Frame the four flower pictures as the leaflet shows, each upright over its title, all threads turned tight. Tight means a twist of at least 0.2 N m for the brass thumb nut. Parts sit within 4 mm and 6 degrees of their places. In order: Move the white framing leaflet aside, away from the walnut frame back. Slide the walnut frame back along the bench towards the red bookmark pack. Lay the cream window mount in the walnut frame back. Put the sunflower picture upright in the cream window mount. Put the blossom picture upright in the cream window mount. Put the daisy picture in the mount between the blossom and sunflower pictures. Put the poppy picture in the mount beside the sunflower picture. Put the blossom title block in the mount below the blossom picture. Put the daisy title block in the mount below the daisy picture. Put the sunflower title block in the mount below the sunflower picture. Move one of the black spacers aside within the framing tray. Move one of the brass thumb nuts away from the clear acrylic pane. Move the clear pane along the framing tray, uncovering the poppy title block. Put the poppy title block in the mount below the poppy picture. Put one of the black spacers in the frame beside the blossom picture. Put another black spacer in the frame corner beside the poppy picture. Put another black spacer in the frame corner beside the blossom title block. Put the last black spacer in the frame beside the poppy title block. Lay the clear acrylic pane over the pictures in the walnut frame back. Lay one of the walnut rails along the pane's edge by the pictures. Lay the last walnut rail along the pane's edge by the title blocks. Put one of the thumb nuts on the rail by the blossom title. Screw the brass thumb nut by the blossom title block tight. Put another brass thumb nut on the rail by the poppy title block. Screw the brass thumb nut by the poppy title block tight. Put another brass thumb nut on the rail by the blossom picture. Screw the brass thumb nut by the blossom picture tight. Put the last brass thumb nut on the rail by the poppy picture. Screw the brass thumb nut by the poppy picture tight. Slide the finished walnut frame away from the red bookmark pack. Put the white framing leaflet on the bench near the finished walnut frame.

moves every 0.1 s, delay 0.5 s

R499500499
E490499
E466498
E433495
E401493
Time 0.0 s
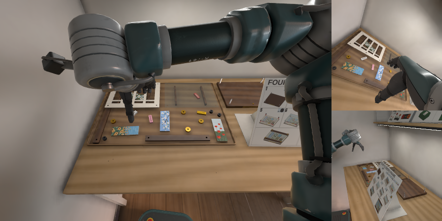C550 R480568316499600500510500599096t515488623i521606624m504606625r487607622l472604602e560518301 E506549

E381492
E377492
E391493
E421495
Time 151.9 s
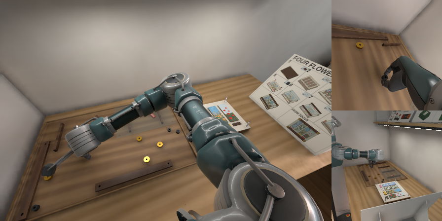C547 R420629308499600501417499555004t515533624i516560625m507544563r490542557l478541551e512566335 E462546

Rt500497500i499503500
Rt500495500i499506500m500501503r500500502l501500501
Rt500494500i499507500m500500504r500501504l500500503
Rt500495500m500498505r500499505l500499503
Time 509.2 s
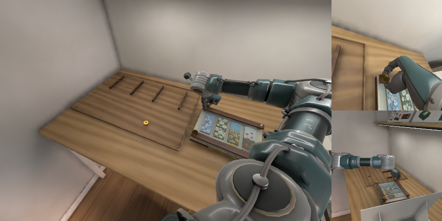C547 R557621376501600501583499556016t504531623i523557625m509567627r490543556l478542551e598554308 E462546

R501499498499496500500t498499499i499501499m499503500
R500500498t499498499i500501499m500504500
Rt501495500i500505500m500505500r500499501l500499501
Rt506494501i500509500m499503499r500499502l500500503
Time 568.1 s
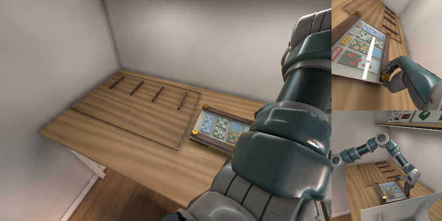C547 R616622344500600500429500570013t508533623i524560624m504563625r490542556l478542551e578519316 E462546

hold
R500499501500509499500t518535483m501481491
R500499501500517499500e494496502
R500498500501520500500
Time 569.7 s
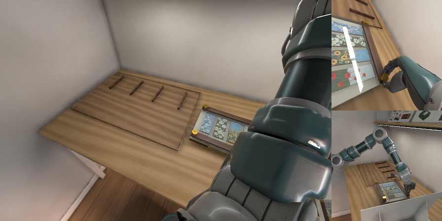C547 R616621345500600500470500596018t509530624i525563625m508564625r490542556l478542551e574512314 E462546

Rt502500501r500500503l501498504
Rr500500502l501499503
R500500500t501501500r500500502
Rr500500502
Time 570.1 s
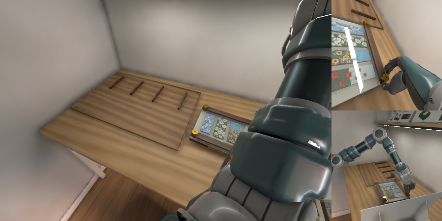C547 R616621345500600500469500595027t509526624i525567625m509569625r490542557l478541551e574512314 E462546

Rr500500502l500500501
Rr500500502
Rl500501501
hold
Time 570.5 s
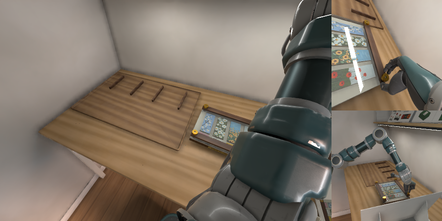C547 R616621345500600500469500595032t514523625i524570625m507570625r490540563l479538557e574512315 E462546

Re510497491
Re516492482
Re518493480
R499500499e518495480
Re518496480
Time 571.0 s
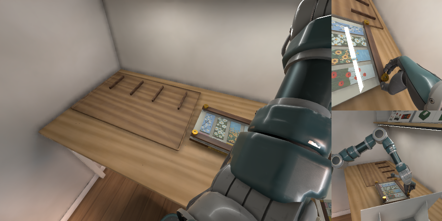C547 R616622345500600500469500595031t514524624i524570625m507570625r490540565l479538559e574512315 E462546

Re517498481
R499499499500499500500e516499481
Re516500481
Re516502481
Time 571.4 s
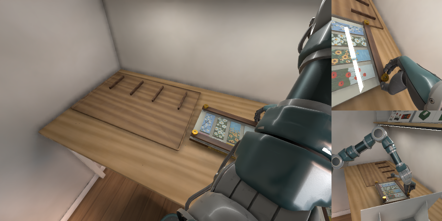C547 R616622345500600500469500595031t514524624i524570625m507570625r490540566l479539559e579509308 E462546

R499500499e515503482
R498500499e514504483
Re514504483
R498495499e509502487
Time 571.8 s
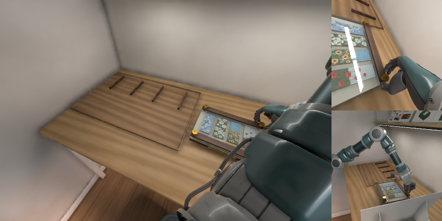C547 R616622345500600500468500595031t514524624i524570625m507570625r490540566l479539559e586507300 E462546

R499487500e500495494
R495478500500502500500e491487497
R487473500500505500500e485480495
R476472499500509500500e482475491
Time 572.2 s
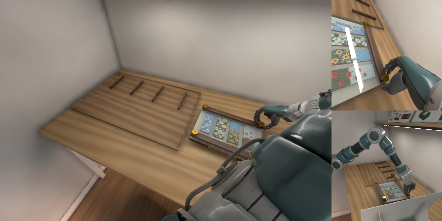C547 R616621345500600500468500595031t514524624i524570625m507570625r490540566l479539559e592507291 E462546

R465473500500513500500e480473486
R456476501500516500500e483475480
R450481502500518500500
R450486501500519500500
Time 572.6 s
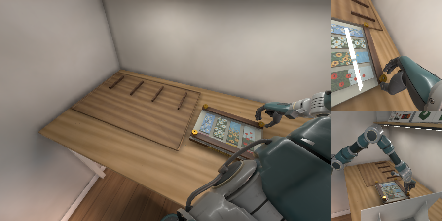C547 R615617345500600500469500595031t514524624i524570625m507570625r490540566l479539559e592504286 E462546

R454491499499517501500e538524453
R458493498499515501500e533530472
R455494500499516499500
R446493501500520499500
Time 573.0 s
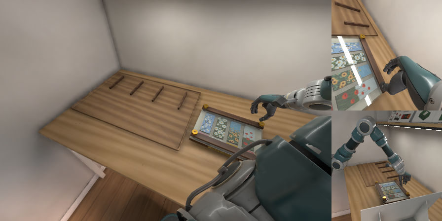C547 R602605345500600501487500599031t514524624i524570625m507570625r490540566l479539559e584492278 E462546

R442492501500522499500
R441492501500523499500
R445494501499522499500e495518560
R449494501499519500500e491523561
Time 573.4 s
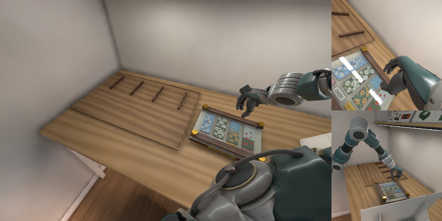C547 R585601346499600500510500599031t515524624i524570625m507570625r490540566l479539559e596498261 E462546

R457495500499516500500e490528556
R465496500500514500500e489529548
R477498499500509500500e491522532
R490499499500504500500
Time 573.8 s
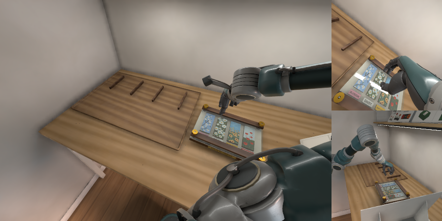C547 R562597346500600501539499592031t514524624i524570625m507570625r490540566l479539559e600507273 E462546

hold
hold
hold
hold
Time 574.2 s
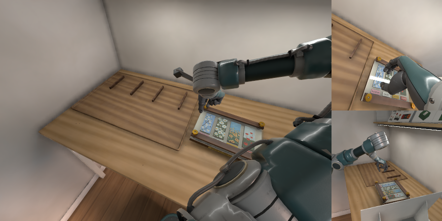C547 R540595346500600500564500577031t515524624i524570625m507570625r490540566l479539559e596518297 E462546

R500499499
R502499499500501500500e505503497
R505499499500502500500e506508497
R506499499500502501500e509511495
